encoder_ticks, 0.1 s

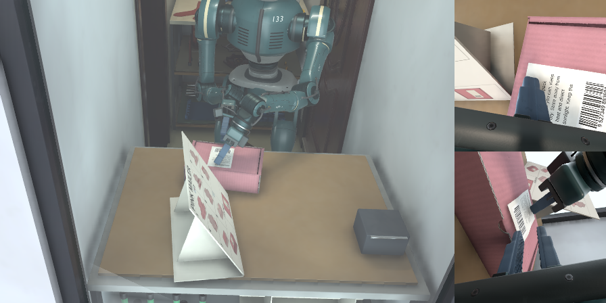R joints 9 -1 -34 110 -35 -52 -54, 539 -33 918, 97 9 -24, 24 2 97, 20. L joints 59 -1 -36 55 39 -71 -58, 666 -19 903, 43 -40 -81, -90 -10 -42, 0. Torso joints 372. Base. Camera 1832 256 1769, -80 -17 -57, -23 97 4
2154,2038,1658,3298,1650,1460,1432,20,2720,2032,1636,2679,2489,1235,1385,0,372,0,0,2048

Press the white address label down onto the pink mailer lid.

2140,2072,1654,3372,1685,1428,1454,40,2726,2030,1636,2674,2491,1224,1388,0,371,0,0,2048
